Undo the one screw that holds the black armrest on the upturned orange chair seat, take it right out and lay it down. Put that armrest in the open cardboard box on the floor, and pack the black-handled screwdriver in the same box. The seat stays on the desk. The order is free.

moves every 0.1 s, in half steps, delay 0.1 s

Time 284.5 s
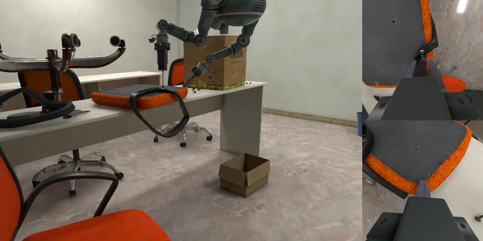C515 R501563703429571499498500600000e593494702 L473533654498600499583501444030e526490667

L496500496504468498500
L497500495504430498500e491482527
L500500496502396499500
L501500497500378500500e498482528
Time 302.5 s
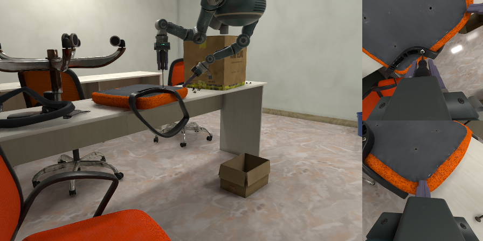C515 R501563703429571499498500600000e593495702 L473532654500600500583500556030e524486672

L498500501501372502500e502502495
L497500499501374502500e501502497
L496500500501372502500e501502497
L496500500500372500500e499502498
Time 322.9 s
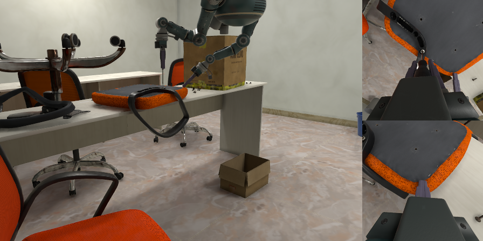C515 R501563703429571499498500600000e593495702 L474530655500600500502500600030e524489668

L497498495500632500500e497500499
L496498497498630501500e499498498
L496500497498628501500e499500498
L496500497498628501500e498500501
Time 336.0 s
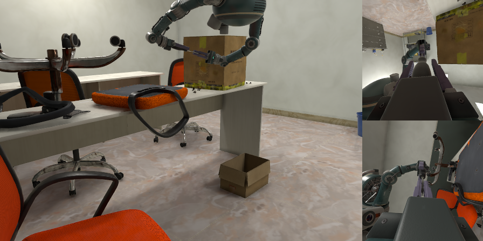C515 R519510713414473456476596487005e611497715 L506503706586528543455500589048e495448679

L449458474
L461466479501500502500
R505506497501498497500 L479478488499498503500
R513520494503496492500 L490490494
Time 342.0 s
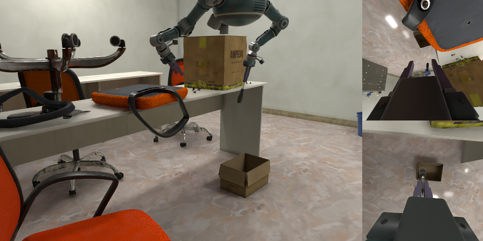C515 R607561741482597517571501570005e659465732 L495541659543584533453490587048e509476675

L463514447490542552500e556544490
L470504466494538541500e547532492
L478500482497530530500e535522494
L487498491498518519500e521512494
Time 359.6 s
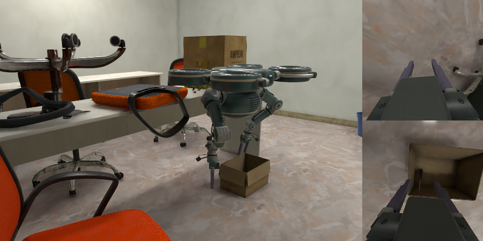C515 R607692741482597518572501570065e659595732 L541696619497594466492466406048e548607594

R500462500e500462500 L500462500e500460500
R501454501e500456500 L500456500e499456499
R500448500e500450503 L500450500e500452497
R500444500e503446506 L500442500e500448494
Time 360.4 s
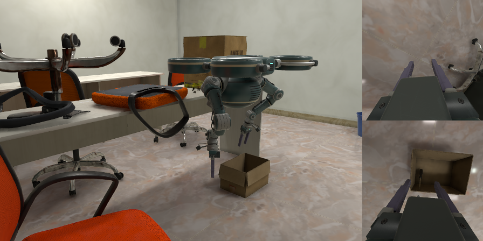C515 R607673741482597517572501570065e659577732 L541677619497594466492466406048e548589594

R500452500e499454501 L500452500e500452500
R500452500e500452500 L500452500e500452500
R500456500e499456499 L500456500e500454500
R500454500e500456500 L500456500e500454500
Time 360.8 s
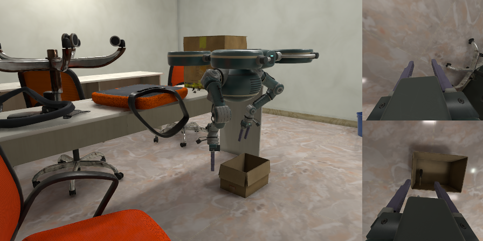C515 R607664741482597518571501570065e659567732 L541667619497594466492466406048e548579594

R500456500e500456500 L500456500e500456500
R501458501e500458500 L500458500e500456500
R501456501e500456500 L500454500e500454500
R500454500e500454500 L499454501e500454500
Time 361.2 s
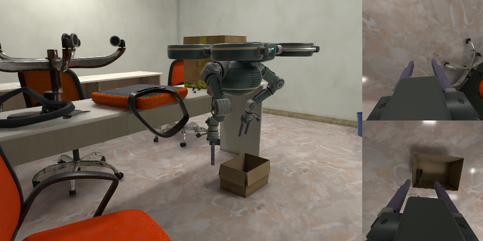C515 R607655741482597518572501570065e659558732 L541659619497594466492466406048e548570594

R500456500e500456500 L499456501e500454500
R500454500e500456500 L500456500e500454500
R500454500e500456500 L500456500e500454500
R500452500e499454501 L500452500e500452497
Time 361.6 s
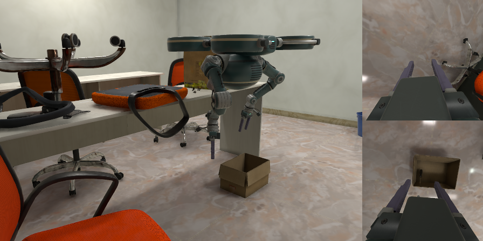C515 R607645741482597518572501570065e659549732 L541649619497594466492466406048e548561594

R500456500e500456500 L500454500e500454500
R500454500e500456500 L500454500e501454499
R500456500e500458500 L500458500e500456500
R500458500e499460499 L500458500e500456500
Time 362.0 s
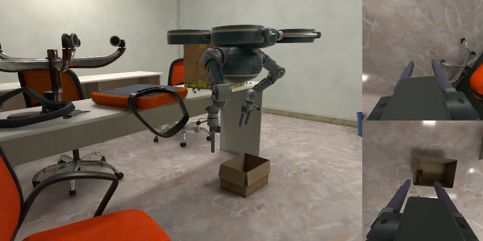C515 R607636741482597518571501570065e659540732 L541640619497594466492466406048e548552594

R500458500e499458499 L500458500e500456500
R500456500e499456501 L500456500e500454500
R500456500e499456501 L500456500e500454500
R500454500e500456500 L500454500e500454500
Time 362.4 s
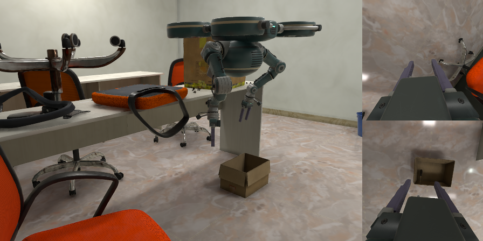C515 R607628741482597518572501570065e659531732 L541632619497594466492466406048e548543594

R500456500e499456499 L500456500e500454500
R500454500e500454500 L500454500e500452500
R500450500e500452500 L500450500e500450500
R500450500e500452500 L500450500e500450497
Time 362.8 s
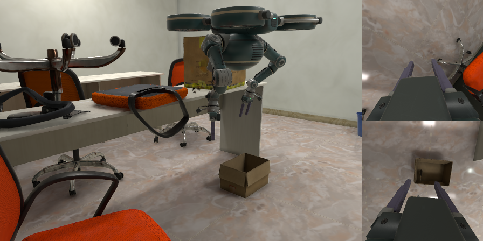C515 R607618741482597518572501570065e659522732 L541622619497594466492466406048e548534594

R500454500e500456500 L500454500e500454500
R500458500e499458499 L500458500e500456500
R500464500e497462497 L500464500e500458503
R500470500e496468496 L500470500e501464504
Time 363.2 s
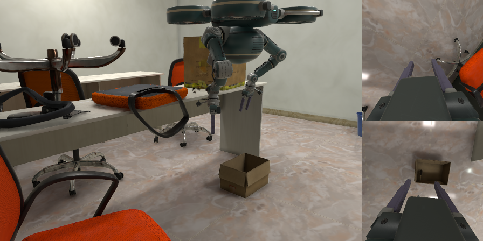C515 R607609741482597518572501570065e659513732 L541613619497594466492466406048e548525594

R500478500e497478497 L500478500e500472503
R500486500e499486499 L500486500e500484500
R500494500
L500496500
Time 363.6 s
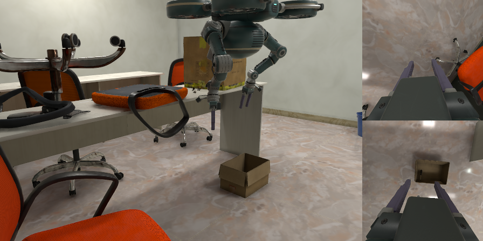C515 R607606741482597518571501570065e659510731 L541610619497594466492466406048e548521594

hold
hold
hold
R486496491503492503511 L486484497500502497482
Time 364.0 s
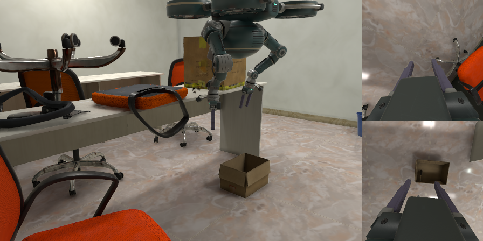C515 R607606741482597518572501570065e659510732 L541609619497594466492466406048e548521594

R471492481505484506500 L468468492499504496500
R451490466508476509500 L445448486499506493500
R439488459510472513500 L431438482498508489500
R431486456512468516500 L421428481496508487500
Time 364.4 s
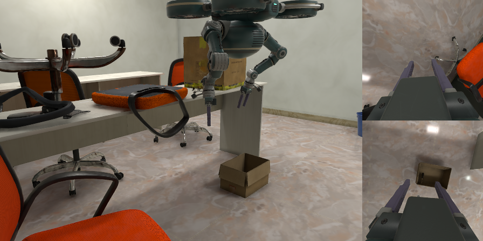C515 R599604735474595519561501580076e658513728 L531600617501594465487466407039e540517590

R429486454512466516500 L419424481496508487500e433460478
R429486454512464516500 L420422479496508487500e438456481
R428484453511464517500 L419422478496510487500e440454486
R429484451511464517500 L419422481496510487500e444456490
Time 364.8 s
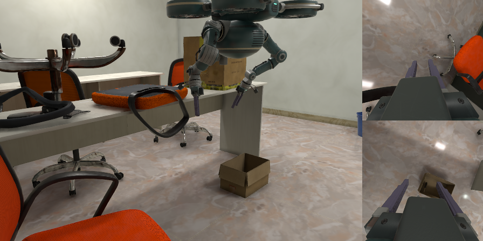C515 R585601726459589519540499592076e656519723 L515585613507593463478465409030e527508586

R429484451514464517500 L417422482496508487500e452464496
R429484448514464517500 L416422481496508487500
R429484448512464516500 L419422481499508487500
R431484450512464516500 L418422489500510489500
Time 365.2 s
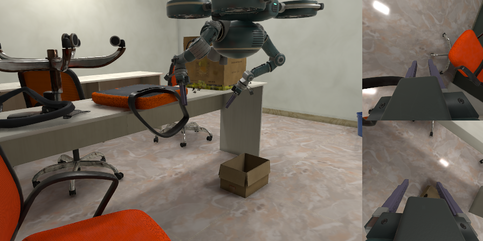C515 R571598716445582515516493598076e652524720 L499570609512591461470466411030e518502586

R429484451512464516500 L418424503502512490500
R431484450511466517500 L421432533509514495500
R431484450511466517500 L429440562517514498500
R432484449512464516500 L445456588524516502500
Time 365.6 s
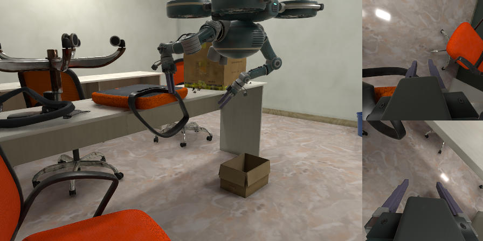C515 R557595706433574506494486599076e646530718 L484556615513593466460473412030e507498590

R431484450512464516500 L459470605528516506500
R432484449512464516500 L471480615531516509500
R435484449512464516500 L475484620532514511500
R434484447512464516500 L477486615531514509500
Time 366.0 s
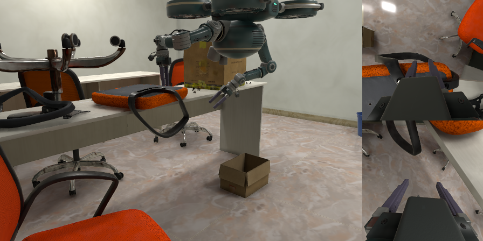C515 R543592696425566495472475593076e637535719 L477550636505598483451488413030e497493596

R431486447511464517500 L480488604529512508500
R422490447509466516500 L485492580522510506500
R414496447510468513500 L490494556518506505500
R409508453508476509500 L493498531
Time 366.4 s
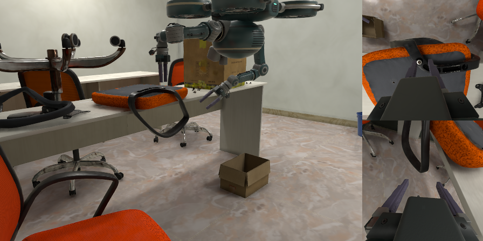C515 R527590685421559482454464581076e622539720 L473548653500600498445498416030e491485602

R412518462505486506500
R431520474
R452516484
R478510494
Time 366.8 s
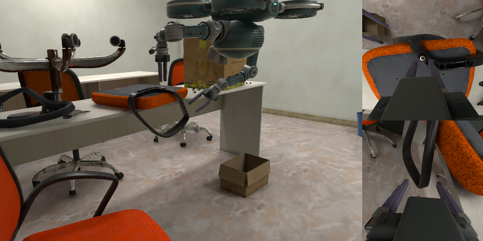C515 R513593679421557478450461577076e608541716 L473548654500600500445500416030e491485602

hold
hold
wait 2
R487508498 L500516500500502500500
R475518494 L499532501
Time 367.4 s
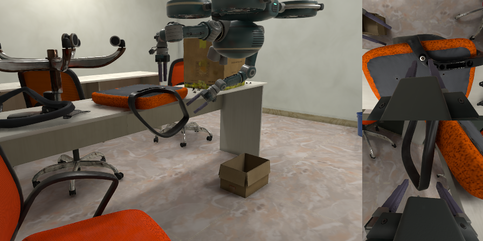C515 R512594679421557478450461578076e606541715 L473548655500600500445500416030e491485602

R465522492 L499536501
R463524490 L497530500
R463526490499500501500 L500524500
R463526490 L500522500
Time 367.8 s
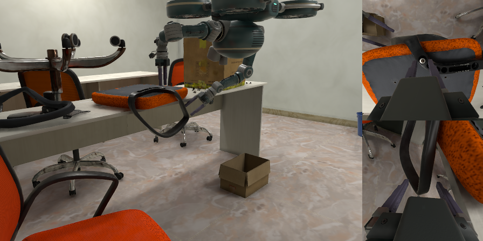C515 R505598678421557478451461578076e598540710 L473555655500600500445500417030e490484603

R468522492
R475516494500500500460
R490510493500500500460 L500500500
R504504493501500499460
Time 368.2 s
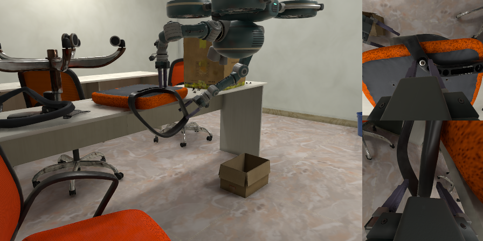C515 R499602676420556478451461578076e591538704 L473557655500600500445500417030e490484603

R510502496
R506500497500500500460
R501500499500500500460
R500500500500500500460
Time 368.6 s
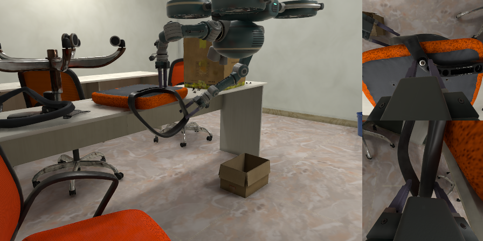C515 R500602675420557478451461578050e592538704 L473557655500600500445500417030e490484603

R500500500500500500460
R500500500500500500490
R500500500500500500490
R500500500500500500490
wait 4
L500500500500500500470
hold
hold
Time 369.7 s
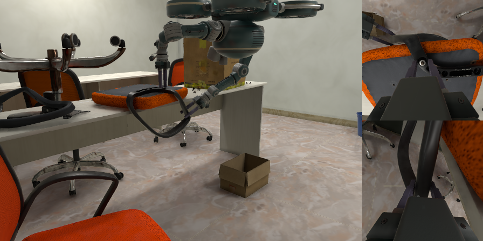C515 R500602675421557478451461577039e592538704 L473557655500600500445500417030e490484603

hold
hold
hold
hold
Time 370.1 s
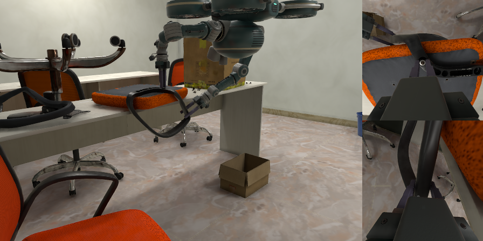C515 R500602675421557478451461577039e592538704 L473557655500600500445500417015e490484603

hold
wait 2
L500502500500456500500
L500502500500412500500
L500502500500386500500
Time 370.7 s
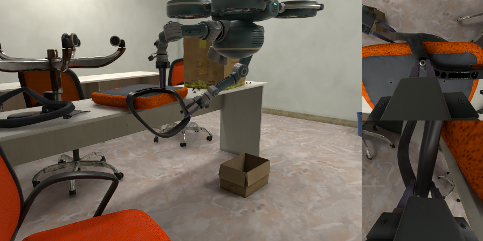C515 R500602675421557478450461578039e592538704 L473557655500600500469500405015e490484603

R501502501500500500500 L500502500500384500500
L500502500500382500500
L500502500500382500500
L500502500500382500500
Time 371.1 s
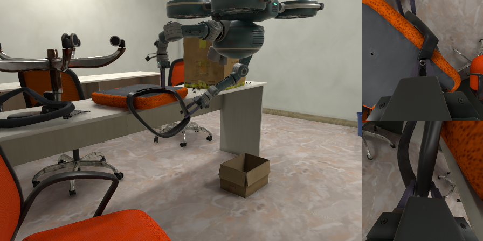C515 R500602675421557478450461578039e592538704 L473557655500600500546500411015e490484603

R501500501 L500502500500382500500
L500502500500382500500
L500502500500384500500
L500502500500382500500
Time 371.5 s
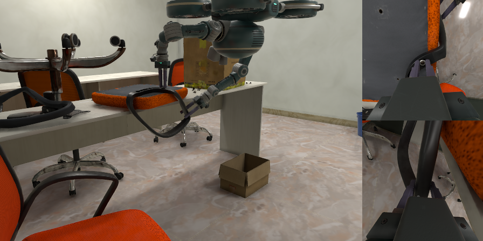C515 R500602675421557478450461578039e592538704 L473557655500600500596500470015e490484603

L500502500500382500500
L500502500500382500500
L500502500500382500500
L500502500500384500500
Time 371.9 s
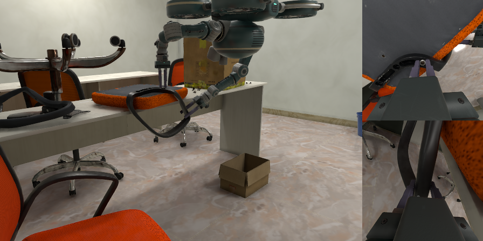C515 R500602675421557478450461578039e592538704 L473557655500600500588501548015e490484603

L500502500500384500500
L500502500500384500500
L500500500501390501500
L500500500501428501500
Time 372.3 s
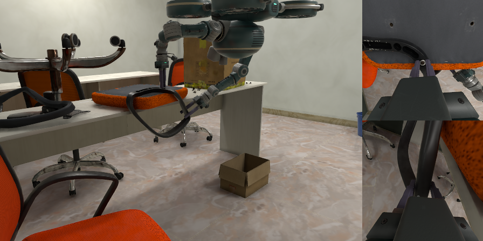C515 R500602675421557478450461578039e592538704 L473557655500600500528500596015e490484604

L500498500
L500498500500494500500
hold
hold
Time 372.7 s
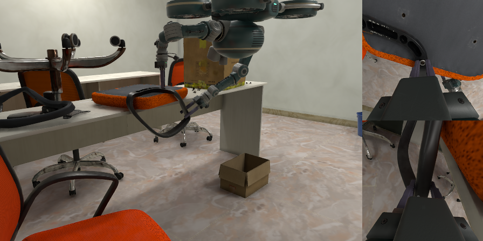C515 R500602675421557478450461578039e592538704 L473557655500600500515500599015e490484603

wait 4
Le503506500
Re501502504 Le504522496
Le507536496
Le510548496
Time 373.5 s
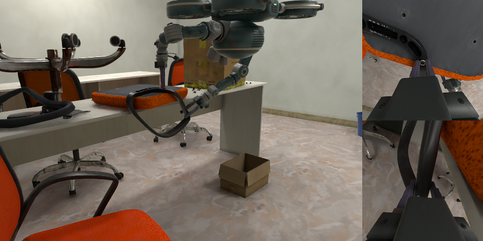C515 R500602675421557478450461578039e592538705 L473557655500600500515500599015e491488603

L500500500e511554500
L500490500e508538500
L500478500
L501468501
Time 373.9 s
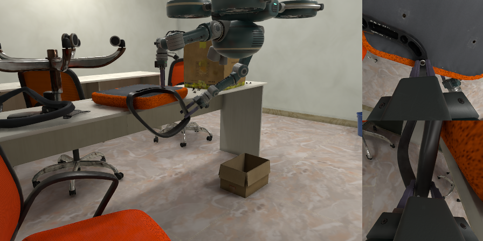C515 R500602675421557478451461578039e592538704 L473555655499600500515500599015e492495602

L501464501
L502472514501512499500e491490508
L503486530503530500500e487500518
L504496543504542502500e485520531
